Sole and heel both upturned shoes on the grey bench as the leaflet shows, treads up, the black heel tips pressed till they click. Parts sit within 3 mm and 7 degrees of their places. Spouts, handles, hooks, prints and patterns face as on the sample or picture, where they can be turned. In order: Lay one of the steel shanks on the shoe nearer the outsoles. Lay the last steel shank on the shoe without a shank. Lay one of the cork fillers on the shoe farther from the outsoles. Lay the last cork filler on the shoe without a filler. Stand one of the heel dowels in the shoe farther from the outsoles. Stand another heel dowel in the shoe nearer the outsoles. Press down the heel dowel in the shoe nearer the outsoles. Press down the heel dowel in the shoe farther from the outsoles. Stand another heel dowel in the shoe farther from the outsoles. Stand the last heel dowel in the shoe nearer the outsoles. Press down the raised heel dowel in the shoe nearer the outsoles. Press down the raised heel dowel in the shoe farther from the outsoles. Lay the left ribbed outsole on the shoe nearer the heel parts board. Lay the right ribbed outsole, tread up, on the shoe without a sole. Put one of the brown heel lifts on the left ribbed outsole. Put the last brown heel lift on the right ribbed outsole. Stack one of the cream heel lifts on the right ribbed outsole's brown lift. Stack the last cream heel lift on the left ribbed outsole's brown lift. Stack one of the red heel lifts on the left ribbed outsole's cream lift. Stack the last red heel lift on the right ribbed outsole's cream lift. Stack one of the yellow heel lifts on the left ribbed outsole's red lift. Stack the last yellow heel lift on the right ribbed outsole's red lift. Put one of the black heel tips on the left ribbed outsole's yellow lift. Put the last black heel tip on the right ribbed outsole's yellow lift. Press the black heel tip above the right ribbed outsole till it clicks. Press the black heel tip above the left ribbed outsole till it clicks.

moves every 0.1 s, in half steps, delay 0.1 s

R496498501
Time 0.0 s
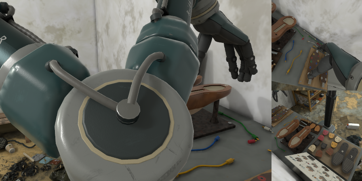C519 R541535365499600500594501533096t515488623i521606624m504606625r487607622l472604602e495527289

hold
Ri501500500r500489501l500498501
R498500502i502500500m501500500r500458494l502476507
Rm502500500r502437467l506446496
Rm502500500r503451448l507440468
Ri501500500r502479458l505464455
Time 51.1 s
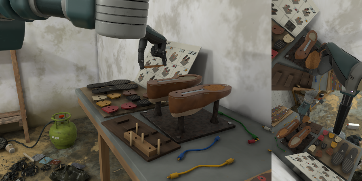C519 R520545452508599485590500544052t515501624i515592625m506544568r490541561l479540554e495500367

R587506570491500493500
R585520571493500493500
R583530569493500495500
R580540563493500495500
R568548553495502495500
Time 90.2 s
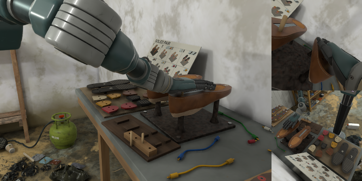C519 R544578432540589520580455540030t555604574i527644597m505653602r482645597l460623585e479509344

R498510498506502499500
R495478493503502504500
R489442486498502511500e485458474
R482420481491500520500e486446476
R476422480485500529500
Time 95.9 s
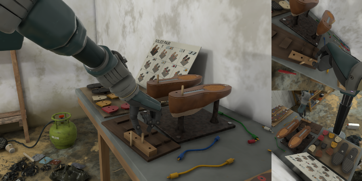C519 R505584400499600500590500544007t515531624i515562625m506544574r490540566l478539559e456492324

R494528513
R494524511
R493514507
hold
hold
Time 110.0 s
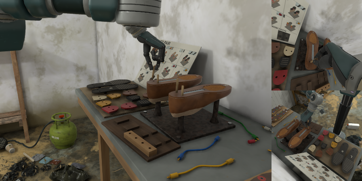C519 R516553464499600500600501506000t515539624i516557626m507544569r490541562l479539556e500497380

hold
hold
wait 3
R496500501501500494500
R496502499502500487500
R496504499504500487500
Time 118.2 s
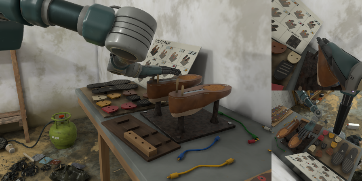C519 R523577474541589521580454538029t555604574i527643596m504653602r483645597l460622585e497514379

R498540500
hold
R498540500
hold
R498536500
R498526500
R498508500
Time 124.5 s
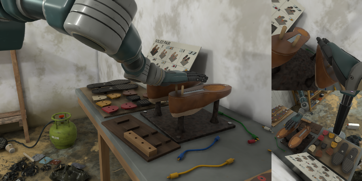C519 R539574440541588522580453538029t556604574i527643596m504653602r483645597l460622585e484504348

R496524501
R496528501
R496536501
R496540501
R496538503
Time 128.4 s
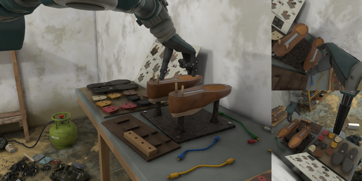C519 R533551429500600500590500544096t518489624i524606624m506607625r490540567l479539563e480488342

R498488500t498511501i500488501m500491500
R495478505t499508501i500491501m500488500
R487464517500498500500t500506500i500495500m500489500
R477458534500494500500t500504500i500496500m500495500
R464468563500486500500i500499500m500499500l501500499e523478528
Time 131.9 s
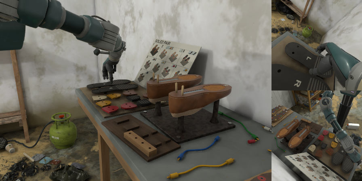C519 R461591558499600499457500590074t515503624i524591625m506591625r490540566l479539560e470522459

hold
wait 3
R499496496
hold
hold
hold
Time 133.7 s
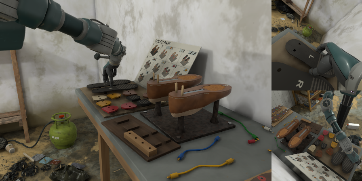C519 R461596558499600499457500590073t515503624i524591625m506591625r490540566l479539560e468525459

Ri500495500m500495500
R498498498t500505500i500495500m501500500
Rt500499500i500495500m500501500
Ri501500500
Rt500505500i500499500m500497500r500500499l500500499
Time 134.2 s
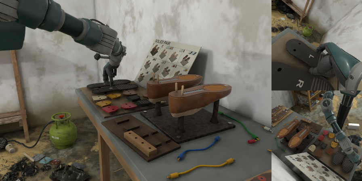C519 R461596558499600499457500590067t515505624i524584625m506589625r490540566l479539560e468525459

Rt500509500i500498500m500496500r500500497l500500497
Rt500508500
Ri500496500m500496500r500500497l501500497
R498496498r500500497
R498488498l500500498
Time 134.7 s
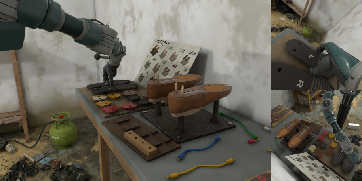C519 R461596558499600499457500590064t515507624i524584625m506588625r490540562l479539556e468525459

R499476496r500500497l500501498
R503456493
R506436489
R516416477r500501499l500501499e552450471
R530406460
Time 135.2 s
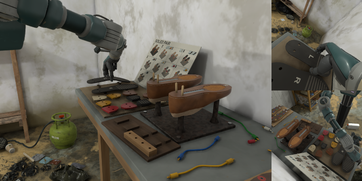C519 R463586557499600499457500590064t515507624i524584625m506588626r490540559l479540554e473521457

R543408444
R552416434r500501499
R558428427
R562434422e550466424
R565444420e543468422
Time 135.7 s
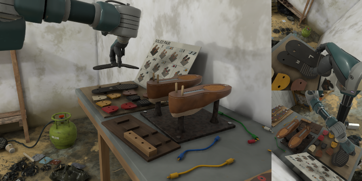C519 R476564541499600500457500590064t515507624i524584625m506588626r490542558l478541553e489508441

R567448419e536476425
R569456417e529484422
R569460415e525484421
R571462415
R571466415
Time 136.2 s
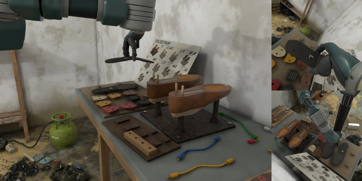C519 R495552519499600500457500590064t515507624i524584625m506588626r490542558l478541553e499502419

R571472415
R571476415e508490438
R573478414e504488440
R572480412e500494441
R572486412e497500446
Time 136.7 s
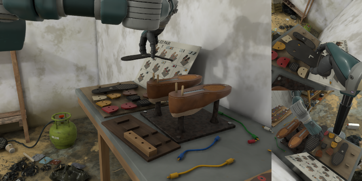C519 R515545496499600500457500590064t515507624i524584625m506588626r490542558l478541553e502499400

R574492412e496502454
R573496414e498498464
R567504419e497502470
R556518434500500500500e497510480
R539530453e499514492
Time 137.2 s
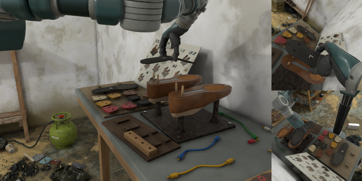C519 R534545473499600500457500590064t515507624i524584625m506588626r490542558l478541553e501499388

R520530474e497514496
R505522491e500508502
R498512500
hold
hold
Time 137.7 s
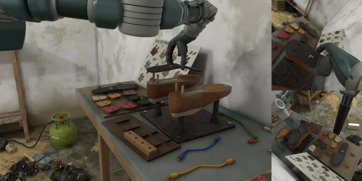C519 R539551468499600500457500590064t515507624i524584625m506588626r490542558l478541553e500502386

hold
hold
hold
hold
hold
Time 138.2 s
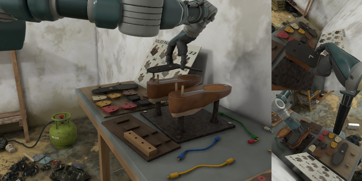C519 R539551468499600500457500590064t515507624i524584625m506588626r490542558l478541553e500502386

hold
R494498503
hold
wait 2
R496504501
R496510501
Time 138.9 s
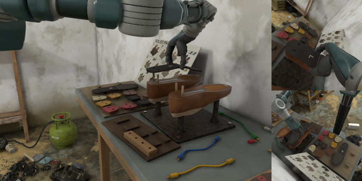C519 R538551469499600500457500590064t515507624i524584625m506588626r490542558l478541553e500502386

R496512503
R496512503
R494512503
R494510501
R496508501
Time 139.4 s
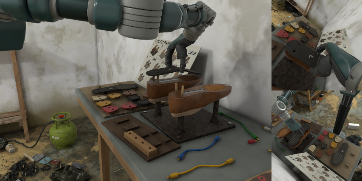C519 R538554469499600499457500590064t515507624i524584625m506588626r490542558l478541553e500503386

R498506498
R500506500
R500504502
R496502503
R494502501
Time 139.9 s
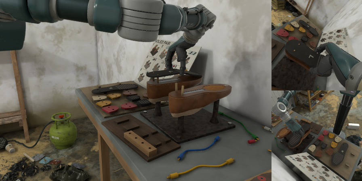C519 R538557469498600500457500590064t515507624i524584625m507588626r490542558l478541553e500504387

hold
Rt501507500m499496499
hold
hold
hold
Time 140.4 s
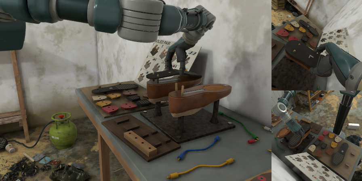C519 R538557469499600500457500590064t516507624i524584625m506588625r490542558l478541553e500505387

R498504500
R498512500
R498520500
R498522500
R498520500
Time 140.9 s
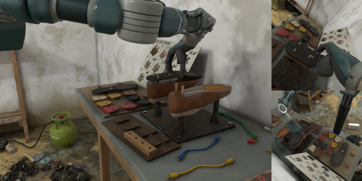C519 R538560469499600500457500590064t516507624i524584625m506588625r490542558l478541553e500506387

R498516500
R496510501
hold
hold
hold
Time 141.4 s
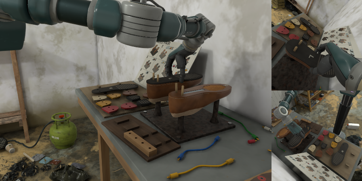C519 R538564469499600500457500590064t516507624i524584625m506588625r490542558l478541553e500508387

Rt500504500i500498500m500498500
Rt501500500i500500501m500499500
Rt500499500i500501500m500501500
Rt500498500i500502500m500502500
Rt500498500i500503499m500503500
R498498500t500497500i500503500m500503500
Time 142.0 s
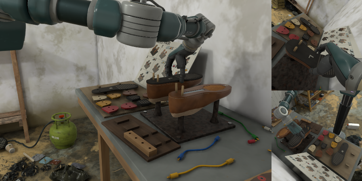C519 R538564469499600500457500590068t516504624i524586626m506589625r490542558l478541553e500508387

Rt500496500i500506500m500503500r500500502l500500502
Rt499497500r500499504l500500503
R496498501l500498505
Rt499500500r500500503l501498503
Rr500500502l501499503
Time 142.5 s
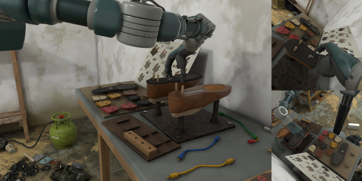C519 R538563469499600500457500590077t515500624i524592626m506593625r490541562l478540557e500508387

Rr500500502
Rr500500502
R496496501
Rr500500502
Rr500499501
hold
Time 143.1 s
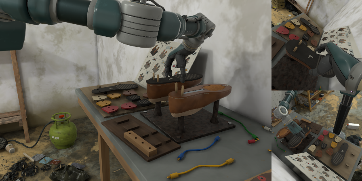C519 R538563469499600500457500590077t515501624i524592626m506593625r490540566l479539559e500508387

hold
R498488500t500499500i500502500m500502500
R496478503
R486464513t500499500
R472460527
R450468549e504484511
R431484569e503490520
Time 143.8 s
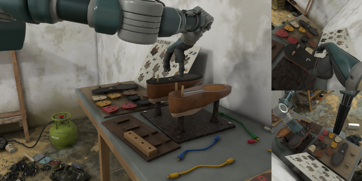C519 R535556472499600500457500590080t515500624i524594626m506595625r490540566l479539559e500504388

R421498583e504500534
R419508585e503506542
R419514583e502508544
R419516581e501510551
R419520583e497512555
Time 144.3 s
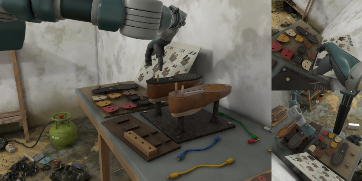C519 R515557494499600499457500590080t515500624i524594626m506595625r490540566l479539559e501505399

R421526583e496510562
R421528583e493514566
R423530580e490514569
R422534578e484520574
R424538578e480520572
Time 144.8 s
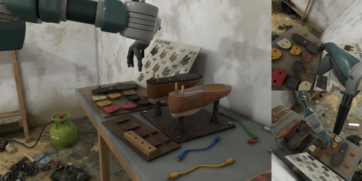C519 R495564515499600499457500590080t515500624i524594626m506595625r490540566l479539559e499508416

R426544578
R428550575500500498500
R433560568
R441566559
R458568542
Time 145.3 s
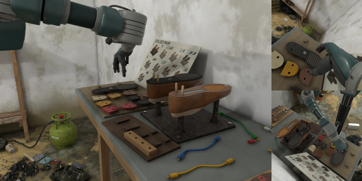C519 R478576533499600499457501590080t515500624i524594626m506595625r490540566l479539559e492514432

R474562525
R490546510e482522515
R494528503
R498512500
hold
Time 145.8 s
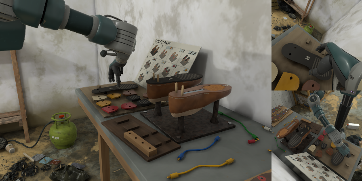C519 R472590540499600499457501590080t515500624i524594626m506595625r490540566l479539559e486522440

hold
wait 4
R500498498
hold
hold
hold
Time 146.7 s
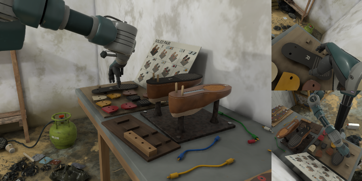C519 R472591539499600499457500590080t515500624i524594626m506595625r490540566l479539559e486522440

R498512500
R498522500
R498528498
R500524498
R498516498
hold
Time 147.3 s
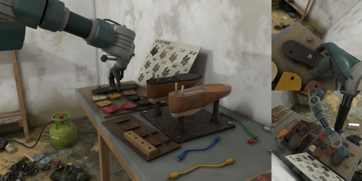C519 R472596539499600499457501590080t515500624i524594626m506595625r490540566l479539559e484525440

R498500500
hold
Rt500503500i500498500m500497500
Rt500505500i500496500m500495500
Rt500505500m500495500
Rt500505500i500496500m500495500
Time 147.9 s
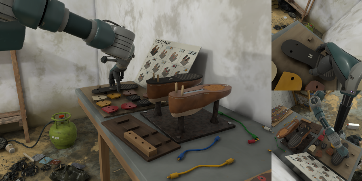C519 R472596539499600499457500590072t515504624i524591626m506591625r490540566l479539559e484525440

Rt500505500i500496500m501500500
Rt499500500i500496500m500501500
Ri500496500
Rt500499500i500496500
Rt500505500i499500500m500498500
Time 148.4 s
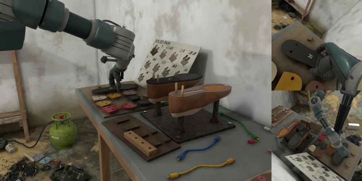C519 R472596539499600499457500590069t515504624i524586626m506591625r490540566l479539559e484525440

Rt501509500i499499500m500496500r500500497l500500498
hold
Ri500497500m500496500r500500497l500500497
R498496500t500507500i500496500r500500497
R498488500l501501498
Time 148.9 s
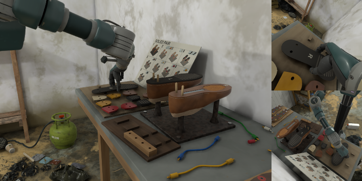C519 R472596539499600499457500590067t515507624i524587625m506590625r491540563l479539557e484525440

R498476498r500501497l501501498
R501456494
R506436489l500500498e524462486
R516416475r499501499l500501498e534452472
R528406461e539448457
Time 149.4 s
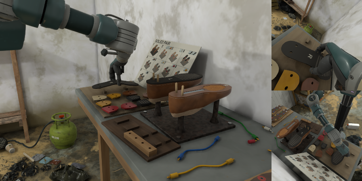C519 R474583537500600499457500590067t515507624i524586625m506590625r490541559l479541553e489517436

R541410444e540452440
R550418435
R556428425
R560436423
R563446418e521474423
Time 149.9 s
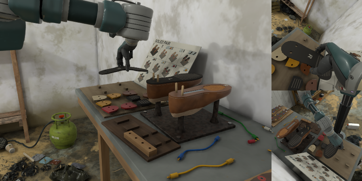C519 R488563519500600500457500590066t515507624i524586625m506590625r490541559l479541553e499507418

R565450418e515478424
R565454416e511478425
R567460415
R569464415
R568466413
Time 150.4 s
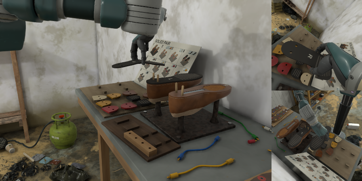C519 R505552499499600500457500590066t515507624i524586625m506590625r490541559l479541553e501502401

R568470411e495490438
R570474411e494488444
R570476413e493486450
R570480413e493492457
R570480411e494492465
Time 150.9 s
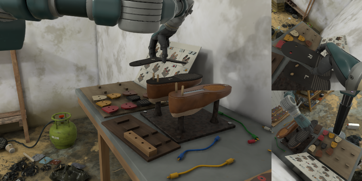C519 R526545473499600500457500590066t515507624i524586625m506590625r490541559l479541553e500499382

R570486409e493496469
R572490411e494492477
R572494411
R570500413
R565508416
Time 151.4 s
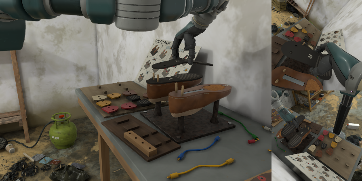C519 R546543449499600500457500590066t515507624i524586625m506590625r490541559l479541553e499498376

R551524432
R536532451
R518532475
R505524491
hold
